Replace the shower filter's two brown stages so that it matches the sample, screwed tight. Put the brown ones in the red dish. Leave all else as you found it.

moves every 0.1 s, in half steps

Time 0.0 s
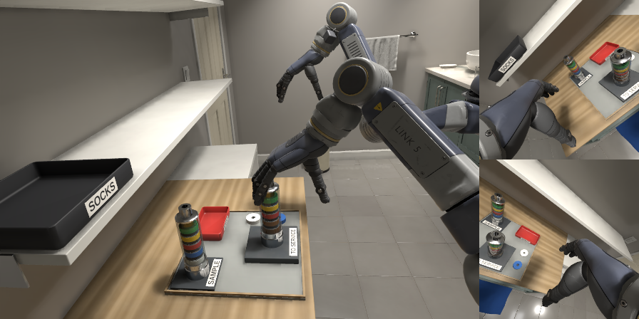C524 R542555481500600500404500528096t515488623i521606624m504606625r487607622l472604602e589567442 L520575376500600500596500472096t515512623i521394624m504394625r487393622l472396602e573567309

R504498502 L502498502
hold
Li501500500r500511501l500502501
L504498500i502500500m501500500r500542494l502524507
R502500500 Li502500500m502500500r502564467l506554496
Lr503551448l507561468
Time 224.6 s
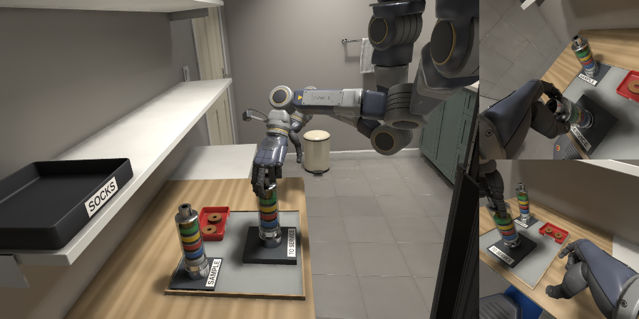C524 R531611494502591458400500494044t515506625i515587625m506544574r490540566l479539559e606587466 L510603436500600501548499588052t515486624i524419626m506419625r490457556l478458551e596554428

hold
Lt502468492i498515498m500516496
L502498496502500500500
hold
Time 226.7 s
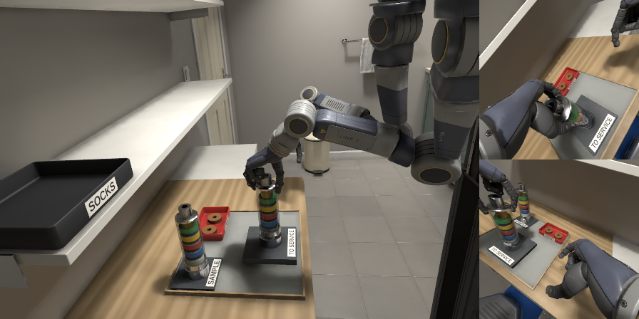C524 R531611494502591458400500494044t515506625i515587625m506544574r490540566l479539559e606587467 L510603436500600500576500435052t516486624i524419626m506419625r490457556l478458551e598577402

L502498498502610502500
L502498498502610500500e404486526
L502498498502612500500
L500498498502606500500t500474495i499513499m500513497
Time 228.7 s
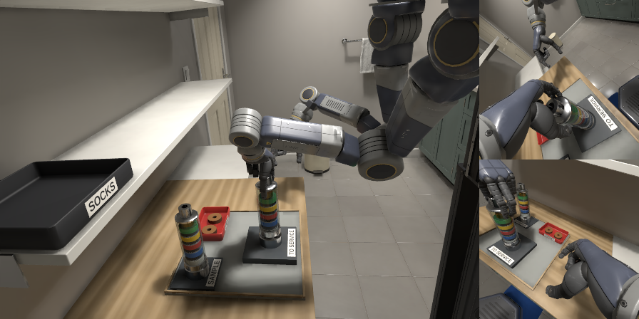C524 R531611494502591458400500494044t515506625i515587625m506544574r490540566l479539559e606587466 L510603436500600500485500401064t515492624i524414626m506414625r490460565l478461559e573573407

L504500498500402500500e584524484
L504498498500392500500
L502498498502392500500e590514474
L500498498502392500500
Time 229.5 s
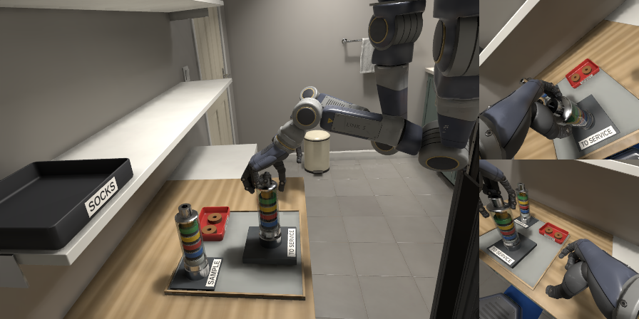C524 R531611494502591458400500494044t515506625i515587625m506544574r490540566l479539559e606587467 L510603436500600501600500493064t515492624i524414626m506414625r490460566l478461559e607572407

L504500500498396498500
L502498500498394498500
L500496500498390500500
L498496498500390500500
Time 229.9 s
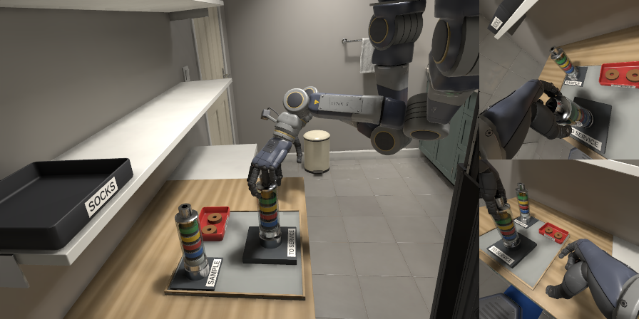C524 R531611494502591458400500494044t515506625i515587625m506544574r490540566l479539559e606587467 L510603436500600501573499568064t515492624i524414626m506414625r490460566l478461559e605559422

L498496498500390500500
L500498498500390500500e406438552
L500498496500392500500
L500498496500392500500
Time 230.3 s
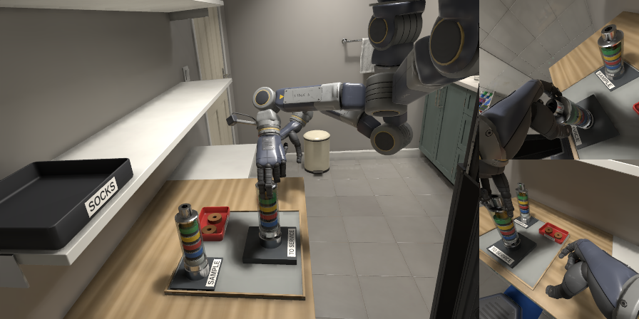C524 R531611494502591458400500494044t515506625i515587625m506544574r490540566l479539559e606587466 L510603436500600500509500600064t515492624i524414626m506414625r490460566l478461559e585547432

L502498496500390500500e390446510
L502498496502390500500
L502498498502410500500t500494500i500505500m500507500
L502498498502452498500t500489500i500510500m500510500
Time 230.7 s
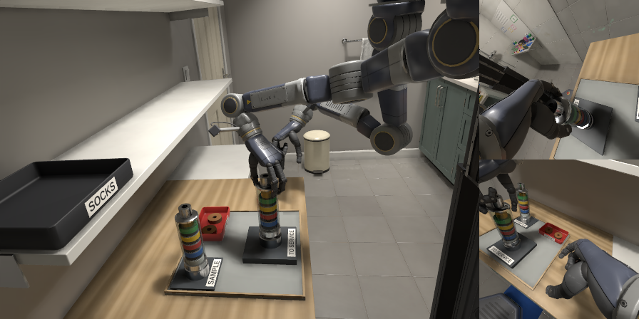C524 R531611494502591458400500494044t515506625i515587625m506544574r490540566l479539559e606587466 L510603436500600500433500574058t515490625i524417626m506417626r490460566l478461559e564537433

Li500510500m500505500
L504500498500500500500t500501500i500500499m500499500
L504500500500520502500t501488499i499504499m500507498r500500499
L502500500502562502500t502472495i498512498m500514496r500500497l501500498e548514512
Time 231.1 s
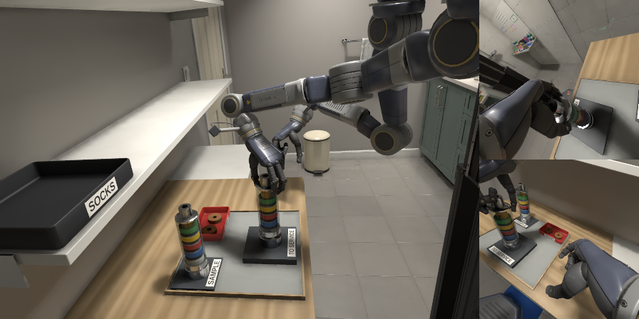C524 R531611494502591458400500494044t515506625i515587625m506544574r490540566l479539559e606587466 L510603436500600501441499581054t516488625i524419625m506419625r490460566l478461559e564538432

L502500498500596500500t502458488i498521497m500521494
L504500498500608500500i498521496m500521494r500500497l501499497
L504500498500610502500t502459487i498522496m500523494r500500497e608554488
L504500496500610502500l500500498
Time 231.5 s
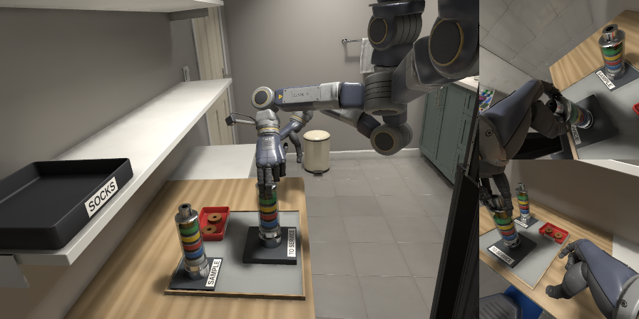C524 R531611494502591458400500494044t515506625i515587625m506544574r490540566l479539559e606587466 L510603436500600501517499598052t517486625i524420625m506419625r490460562l479460556e585546433

L504500496498610502500t501461488m499522494r500500497l500500498
L504500498498612502500t500464490i499520497m499520495l500500498e590556450
L504502498500612500500t499467492i499518497m500518496r500499497l500499498
L504502496500610500500t498471493i499516497m500517496r500499497l500499498
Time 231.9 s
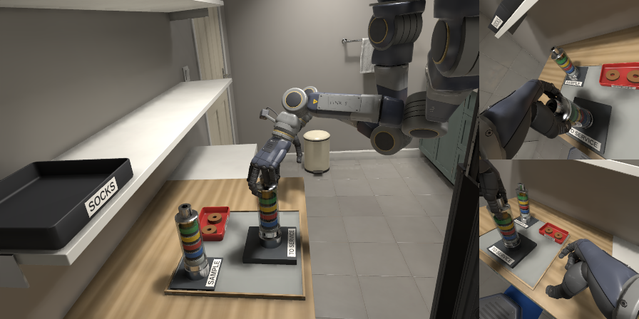C524 R531611494502591458400500494044t515506625i515587625m506544574r490540566l479539559e606587466 L510603436501600501585499553052t517486625i524420625m506419625r490459559l479459553e604559423

L504502496500610502500t498473494i498515498m500516496l500499498
L502502496500608502500t498475495i498514498m500515497r499499498l500499498
L502500496500606502500
L502500496500604502500t499473494i499515498m500516496r500499499
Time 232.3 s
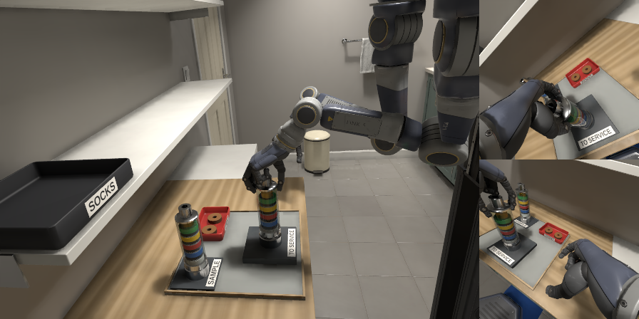C524 R531611494502591458400500494044t515506625i515587625m506544574r490540566l479539559e606587467 L510603436501600500597499475052t515486624i524420625m506419625r490458556l478458551e608570410

L500500496500606502500t501470494i499516498m500517496r500498499
L500500496502608502500t502468492i499517497m500518495e428534472
L500500496502610500500t502465491i498517497m499519495
L500500496502610502500e408500512
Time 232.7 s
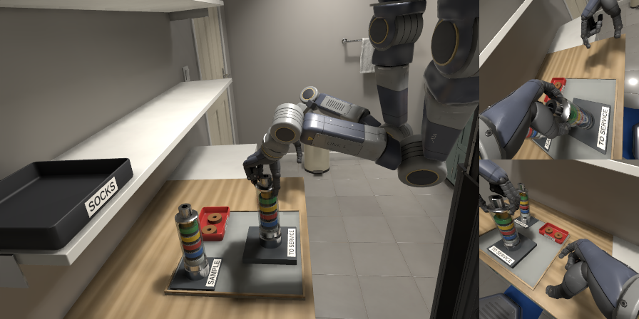C524 R531611494502591458400500494044t515506625i515587625m506544574r490540566l479539559e606588467 L510604436501600500548499412052t515487624i524421625m506420625r490457556l478458551e593577403

L500500496502610502500
L500500498502610502500e400476522
L498498496502600502500t501475495i499512498m500513497
L498498496502560500500t500493500i500503500m500504500
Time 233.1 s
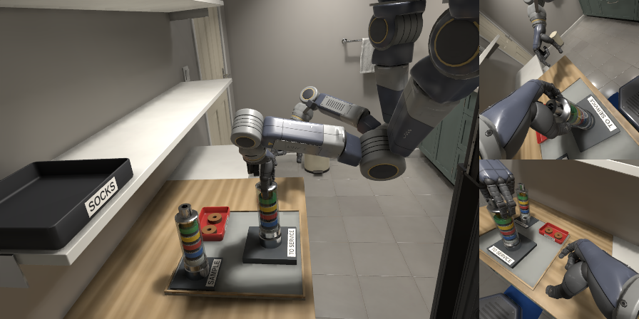C524 R531611494502591458400500494044t515506625i515587625m506544574r490540566l479539559e606587467 L510604436500600500475500403052t516487624i524420625m506420625r490457556l478458551e573574407

Lt499501500i500499500m500499500
Lt499502500i500498500m500498500
Lt499503500i500497500m500497500
Lt499504500i500496500m500496500
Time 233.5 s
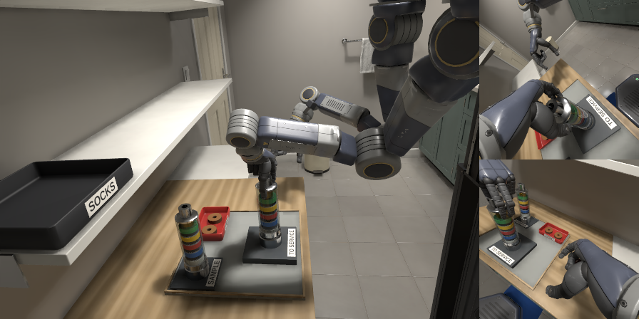C524 R531611494502591458400500494044t515506625i515587625m506544574r490540566l479539559e606587466 L510603436500600500472500404058t516490625i524418625m506417626r490457556l478458551e571573407

L500500498t499505500i500495500m500495500r500501502l500500503
Lt500502500i499497500m500498500r500502506l501502505
Lr500502504l500501503
L504498498500472502500t500499500r500502506l501502505
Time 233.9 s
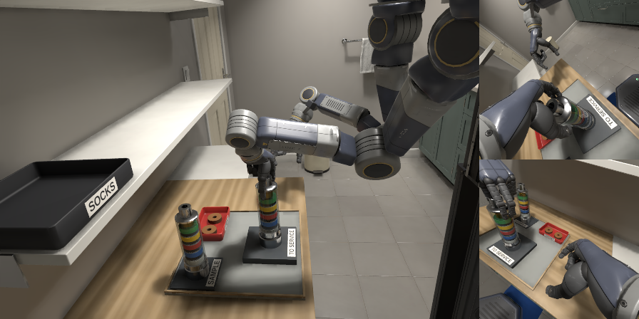C524 R531611494502591458400500494044t515506625i515587625m506544574r490540566l479539559e606587466 L510604436500600500475500403065t515493625i523414625m506414626r490459560l478460555e571573407

L504500498500426500500r500501505e566520492
L504500498500398500500
L504498498500392500500l500500502e596520476
L502498498500392500500r500500501
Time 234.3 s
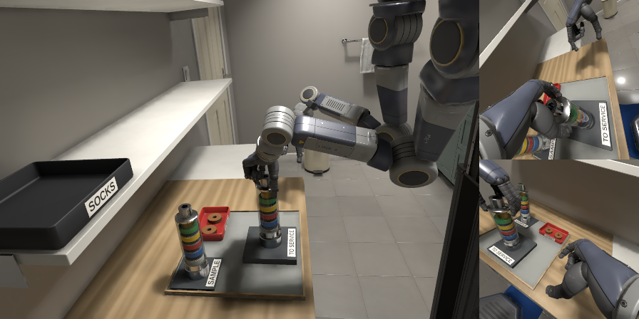C524 R531611494502591458400500494044t515506625i515587625m506544574r490540566l479539559e606587466 L510604436500600500548500413064t515493625i523414625m506414626r490460565l479461559e589577403

L500498498500392500500r500500501e584496490
L500500498500390500500
L502500500500390500500
L504500502500392500500
